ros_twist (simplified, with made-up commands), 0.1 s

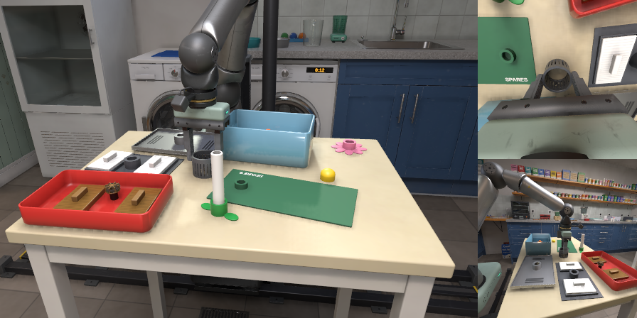R 534 44 44, 0 0 -100, -14 -99 0, 56. Camera 1230 224 360, -90 -13 -41, -14 99 -1

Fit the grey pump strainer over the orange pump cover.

twist: {linear: {x: -0.011, y: 0.013, z: 0.166}, angular: {x: 0.00, y: 0.00, z: 0.00}}
gripper: {position: 0.046}
